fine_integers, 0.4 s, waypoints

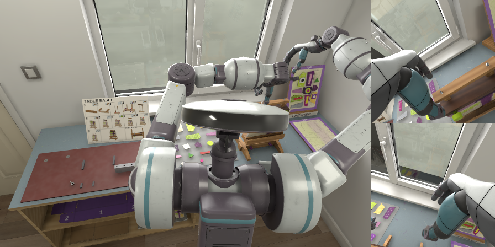R 848 -462 535, -5 33 -94, 99 16 0, 76, tips 21 10 153, 30 106 155, 6 106 154. L 716 -298 402, 2 -1 -100, -98 -21 -2, 55, tips 21 -4 154, 21 -104 154, 8 -54 93. Base. Camera -312 111 1112, 75 0 -67, 2 -100 2
84783,-46197,53472,-18598,-21745,-3223,7608,2106,967,15338,3016,10636,15505,574,10593,15444,71634,-29768,40189,-24449,19668,-320,5540,2149,-351,15358,2135,-10436,15388,807,-5426,9286,0,0,0

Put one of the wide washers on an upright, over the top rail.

84757,-46299,53476,-18597,-21743,-3229,7596,2094,1003,15337,3012,10656,15505,577,10613,15448,71473,-28869,39888,-24449,19718,-198,3289,2251,-2000,13986,2463,-8739,13501,805,-5425,9273,-3,-22,-2
